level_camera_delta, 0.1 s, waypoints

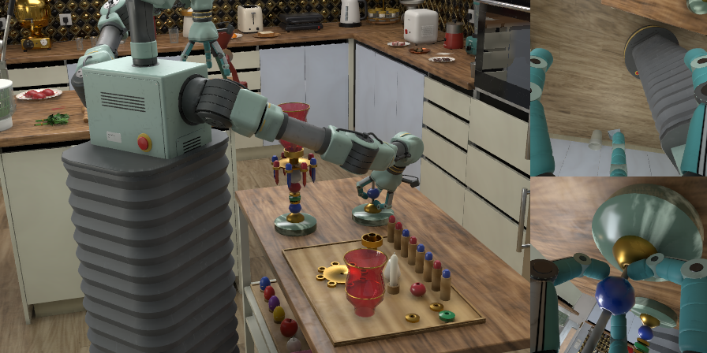R 296 825 2012, -35 84 42, -53 19 -83, 24, tips 0 -19 131, 17 9 130, -19 11 132. L -201 434 2174, 0 100 0, 83 0 -55, 142, tips 0 82 147, 71 -41 147, -71 -41 147. Base. Camera 883, -1 34 94, 100 4 0

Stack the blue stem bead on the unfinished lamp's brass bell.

R500501499498499499513t500491501i508505502m495503500 L500500500500500500500 B500500500
